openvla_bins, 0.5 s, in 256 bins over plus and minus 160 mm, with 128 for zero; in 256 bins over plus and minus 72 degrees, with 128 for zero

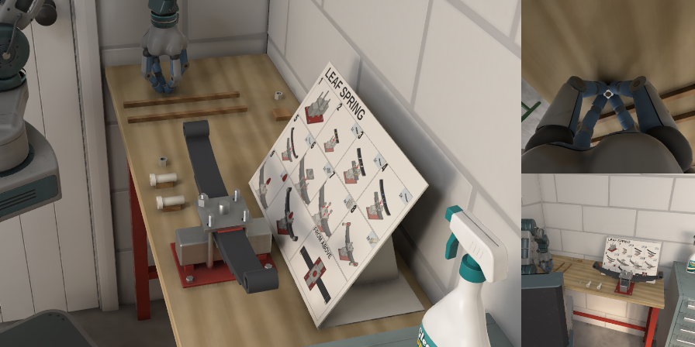R -232 -216 1903, -5 83 56, 59 47 -65, 12, tips 0 -16 157, 16 0 157, 0 15 157, -15 0 157. Base. Camera 913, 5 -83 -56

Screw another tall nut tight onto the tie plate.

136 107 98 129 126 120 0 128 128 128 128 128 128 128 128 128 128 128 128 128 128 128
